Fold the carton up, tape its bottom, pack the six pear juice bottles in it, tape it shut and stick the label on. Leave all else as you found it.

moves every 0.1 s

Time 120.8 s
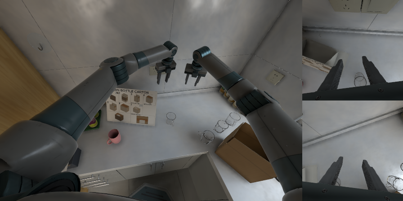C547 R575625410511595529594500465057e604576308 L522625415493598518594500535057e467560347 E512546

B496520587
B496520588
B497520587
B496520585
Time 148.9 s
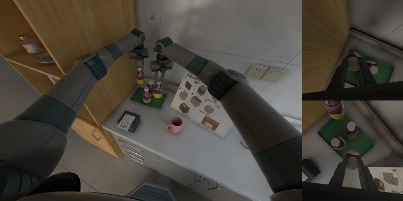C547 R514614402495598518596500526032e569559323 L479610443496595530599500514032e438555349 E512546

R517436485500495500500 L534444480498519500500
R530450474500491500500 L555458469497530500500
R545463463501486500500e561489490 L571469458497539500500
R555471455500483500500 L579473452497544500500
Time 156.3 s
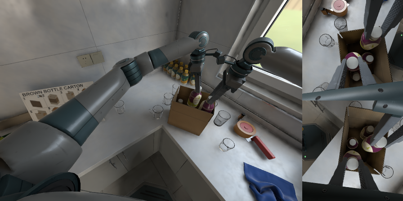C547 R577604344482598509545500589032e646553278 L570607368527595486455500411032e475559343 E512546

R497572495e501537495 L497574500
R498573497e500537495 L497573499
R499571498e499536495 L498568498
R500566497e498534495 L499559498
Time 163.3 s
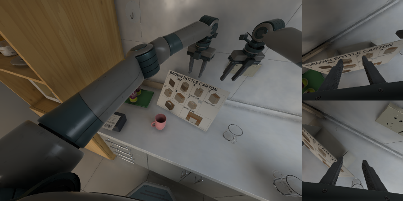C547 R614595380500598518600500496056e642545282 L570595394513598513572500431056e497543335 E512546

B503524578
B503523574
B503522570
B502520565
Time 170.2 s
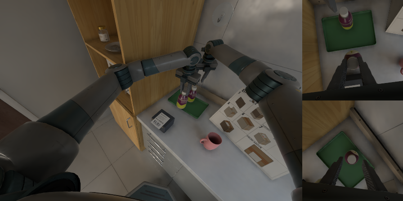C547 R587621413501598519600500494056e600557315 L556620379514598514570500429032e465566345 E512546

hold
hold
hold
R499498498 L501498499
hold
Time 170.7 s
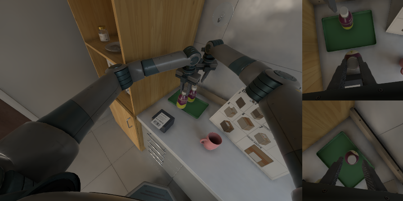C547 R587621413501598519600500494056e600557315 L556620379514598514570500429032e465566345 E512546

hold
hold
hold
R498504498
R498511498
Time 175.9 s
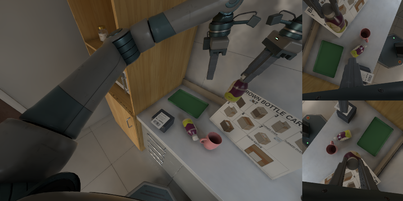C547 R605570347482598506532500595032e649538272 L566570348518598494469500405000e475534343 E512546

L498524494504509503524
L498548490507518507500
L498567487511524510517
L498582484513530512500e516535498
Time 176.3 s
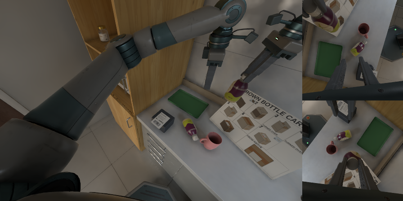C547 R605570347482598506532500595032e649538272 L566582347512599498455503411041e477539343 E512546

L498588482514532513517e518536496
L498591481515533513500e519536495
L499591482515534513518
L499591483515534513500
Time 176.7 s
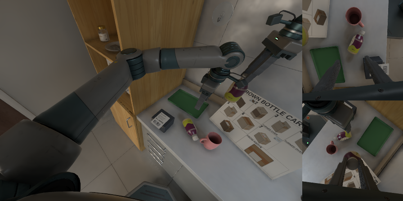C547 R605570347482598506532500595032e649538272 L566609342500599511427508432076e482550341 E512546

L500591483515534513515
L500588483514533513500
L501583483514531512506
L500567486511526510500
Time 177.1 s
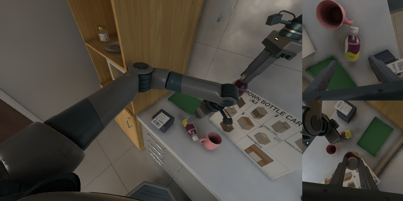C547 R605570348482598506532500595032e649538272 L567637337493596528407504463098e489562337 E512546

L500550490508519507500
L499529494505512504500
hold
hold
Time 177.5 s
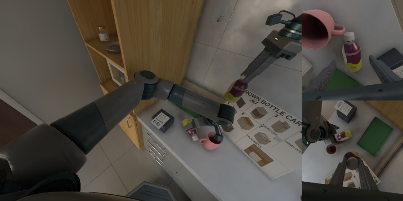C547 R605570348482598506532500595032e649538273 L567650335492593536402500479098e493568335 E512546

hold
hold
hold
L499503500
L498508502e500502499
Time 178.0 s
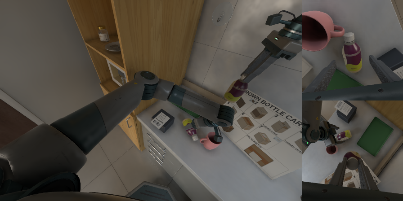C547 R605570348482598506532500595032e649538273 L567651335492593536402500480098e493569335 E512546

L497516506
L497522509
L496528511
L496530512
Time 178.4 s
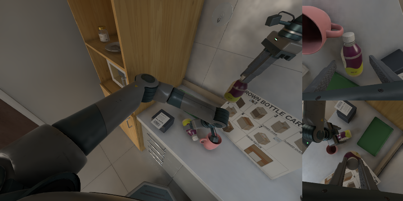C547 R605571348482598506532500595032e649538272 L566659338492593536402499480098e493572334 E512546

L496531511
L496529511
L497524509
L497518506
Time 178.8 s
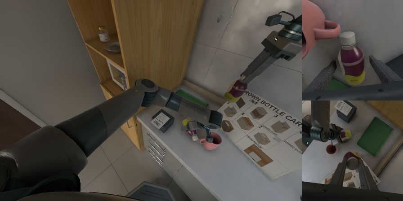C547 R605571348482598506532500595032e649538272 L565668341492593536402499480098e492577333 E512546

L498510504
L498504501500500499460
L498501500500500499460
L498499499500500500460
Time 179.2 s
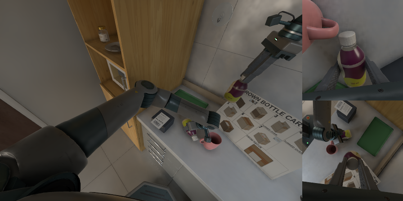C547 R605571348482598506532500595032e649538272 L565670342492593536402500480065e491579333 E512546

L499499499500500500460
L499497500500500500490
L498489503499498499490
L497478507496495499490
L497463513491487496500
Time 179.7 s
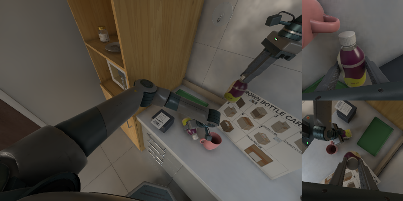C547 R605571348482598506532500595032e649538272 L565667343492594534403500477065e490578333 E512546

L497452516486479493500
L500449516481471489500
L502454513478465486500e480491512
L505463509477462483500e474500511
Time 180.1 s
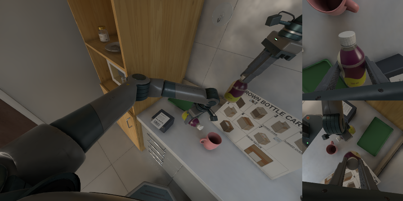C547 R605571348482598506532500595032e649538272 L565653348495599513414503449065e485574338 E512546

L508471506477460479500e467509511
L509478503480461477500e461518510
L509484501482462475500e455524509
L510488500485462474500
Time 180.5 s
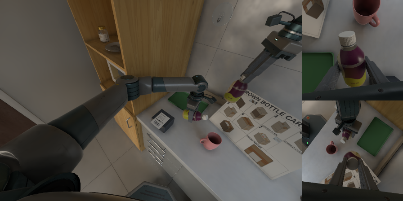C547 R605571347482598506532500595032e649538272 L568647349518598494443505418065e473577341 E512546

L511492500487462472500
L511496501490461471500
L511500501492461470500
L510502501496463470500
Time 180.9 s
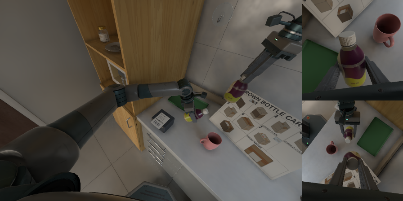C547 R605571347482598506532500595032e649538272 L572647350549587498484506402065e457589341 E512546

L509505501499465471500
L508507501502467472500
L507509501504468472500
L506510502506467473500
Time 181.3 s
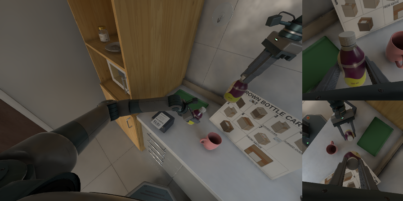C547 R605571347482598506532500595032e649539272 L575650351569570520522507403065e445608333 E512546

L505511502508467473500
L503511502509467473500
L502510502509468475500
L499508501508473479500
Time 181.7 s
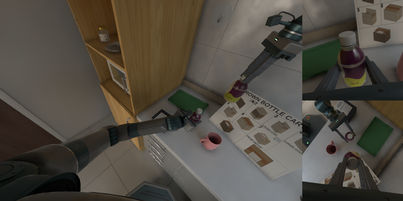C547 R605571347482598506532500595032e649539272 L577654353573547549555503416065e444634311 E512546

L498505500506480485500
L498503499504487491500
hold
hold
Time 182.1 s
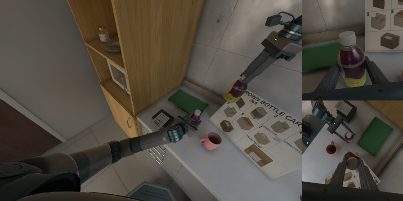C547 R605571348482598506532500595032e649539273 L576655353569538561566500425065e448645294 E512546

hold
hold
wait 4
L500497499
hold
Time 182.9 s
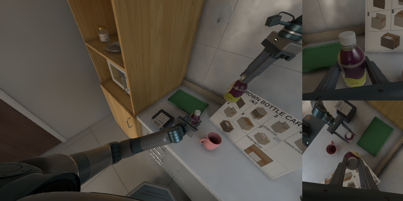C547 R605571348482598506532500595032e649539272 L577655353569538562567500425065e448646293 E512546

hold
hold
L499500499
L499503499
L499507499
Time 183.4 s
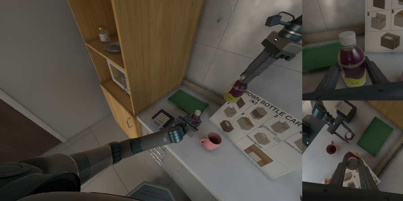C547 R605571348482598506532500595032e649539272 L577656353569538562567500425065e448646293 E512546

L498510499
L498509499
L499507498
hold
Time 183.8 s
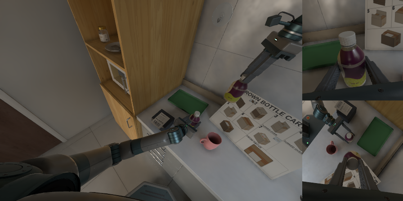C547 R605571348482598506532500595032e649539272 L577659353569538562567500425065e448647292 E512546

L499502499500500500533
hold
hold
hold
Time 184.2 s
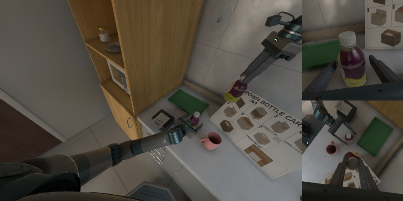C547 R605571348482598506532500595032e649539273 L577660353569538562567500425098e448647291 E512546

L498498498
L494491495
L490481491
L486469488495500505500
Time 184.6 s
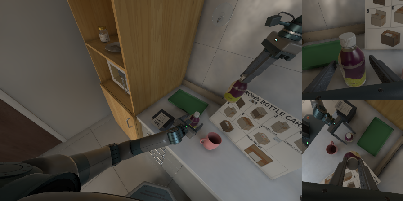C547 R605571348482598506532500595032e649539273 L576658352569538562566500425098e447647291 E512546

L484459487490500511497e506480534
L487454490482500519507e526465552
L491455492477500526494e546453561
L495461494475500528500e559447558
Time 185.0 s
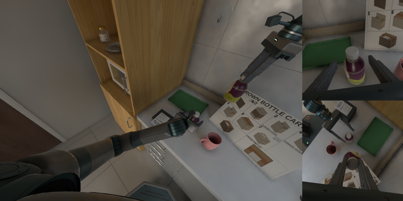C547 R605571348482598506532500595032e650539273 L572646350562556556567499426089e452639303 E512546

L498467495475501528492
L500472497475500528500
L501473498475500528493
L502474499475500528500e562430536
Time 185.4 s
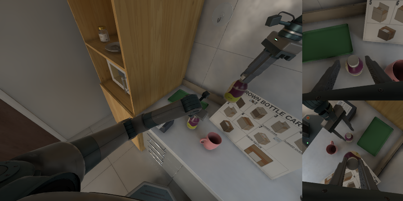C547 R605571348482598506532500595032e649538272 L572637349541583537567500426074e471623317 E512546

L502476499476500526497e553425535
L501479500480500522500e540431530
L500483500485500516500e529446520
L498489499491500510500e518466511
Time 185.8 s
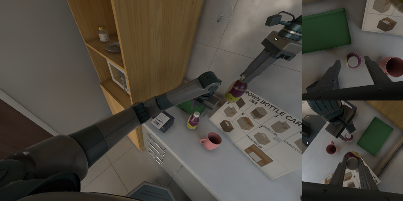C547 R605571348482598506532500595032e649538272 L573631349518597517567500426071e485602326 E512546

L498493499
hold
hold
hold
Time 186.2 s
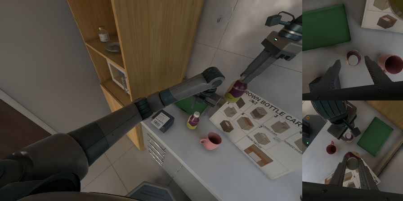C547 R605571348482598506532500595032e649538272 L573630349514598513567500426071e487598327 E512546

hold
L499504499500500499496
L499510499500500499489e496500502
L499521499e492501504
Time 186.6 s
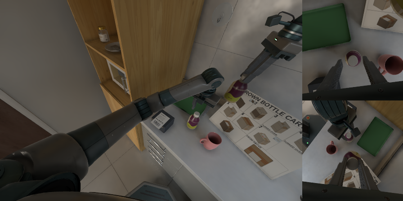C547 R605571348482598506532500595032e649539272 L573632349514598513567500426060e486599327 E512546

L499528499500500500497e490499506
L498528499e491502504
L498522499
L498513499
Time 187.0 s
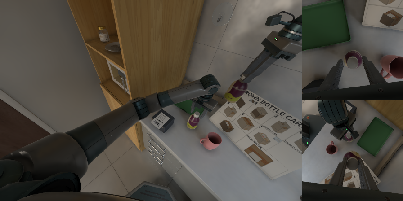C547 R605571348482598506532500595032e649538272 L573640349514598513567500426057e483599328 E512546

L499506499500500500460
L499502499500500500460
L499500499500500500468
hold
L499498499
L499488499e500488506
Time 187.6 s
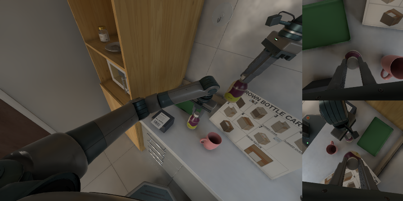C547 R605571348482598506532500595032e649538272 L573641349514598513567500426032e483600328 E512546

L499473499e499474513
L499447499e498447525
L499424499e497421532
L498407499e497405532
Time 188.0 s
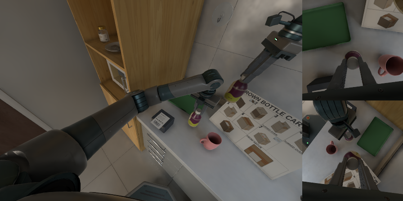C547 R605571347482598506532500595032e649538272 L573630349514598513567500426032e482588334 E512546

L497400499500502500500e499403525
L495403498500512500500e495410518
L493409498500526499500e492420513
Re498500503 L490418497501543499500e486434510
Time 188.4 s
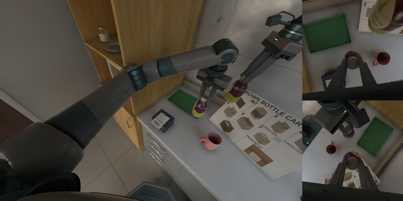C547 R605571347482598506532500595032e649538272 L573601349515598511560500420032e481560341 E512546

L487425497501556499500e487447506
L485431496501563499500e489454503
L484437497500562499500e490452500
L487449496500552499500e495460498
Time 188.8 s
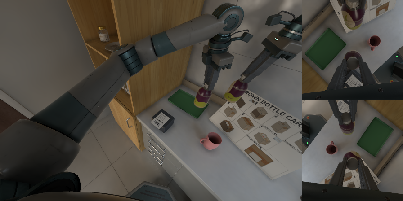C547 R605570347482598506532500595032e649538272 L569580349519598500503499400032e477544343 E512546

L490461497501539499500e499471497
L493476497501524499500e501484498
L495486498
hold
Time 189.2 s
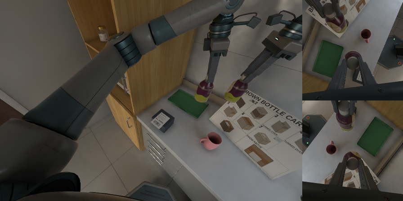C547 R605570347482598506532500595032e649538272 L567571348518598494470500405032e476536343 E512546

hold
hold
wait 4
L497498498
hold
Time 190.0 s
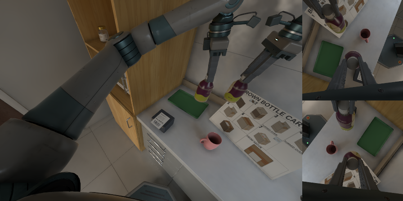C547 R605571347482598506532500595032e649538272 L566570348518598494468500405032e475536342 E512546

hold
L498498499
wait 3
B500500499
B500499494
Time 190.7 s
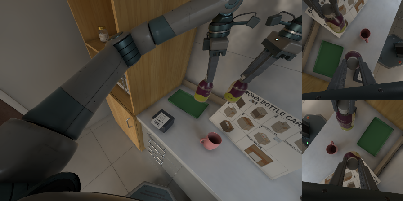C547 R605571347482598506532500595032e649538272 L566571348518598494468500405032e475536343 E512546

B500498487
B500496480
B500495473
B500494465
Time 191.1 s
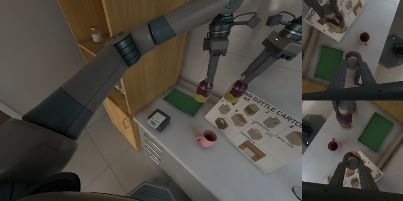C547 R605571347482598506532500595032e650538272 L567571348519598494468500405032e476536342 E512546

B500493458
B500491453
B500490447
B500490441
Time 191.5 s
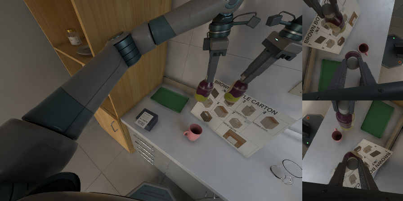C547 R605571347482598506532500595032e650538272 L567571348518598494468500405032e476536342 E512546

B500489435
B499488431
B499487427
B499486423
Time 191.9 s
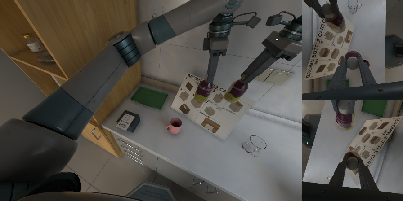C547 R605571347482598506532500595032e649538271 L566571348518598494468500405032e476536342 E512546

B500485419
B499485416
B499485414
B499485413
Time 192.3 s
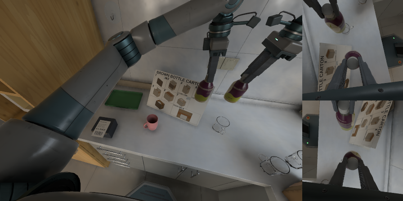C547 R605571347482598506532500595032e649538271 L566571348518598494468500405032e475536342 E512546

B499485412
B499484412
B499484412
B500485413
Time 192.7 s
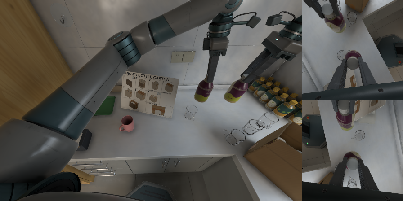C547 R605571347482598506532500595032e649538272 L566571348518598494468500405032e475536342 E512546

B499485414
B499485416
B499486419
B500487422
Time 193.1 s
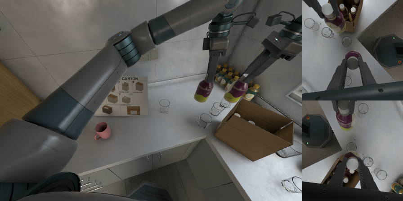C547 R605571347482598506532500595032e649538272 L566571348518598494468500405032e475536342 E512546

B500487425
B500487429
B499488434
B499489440
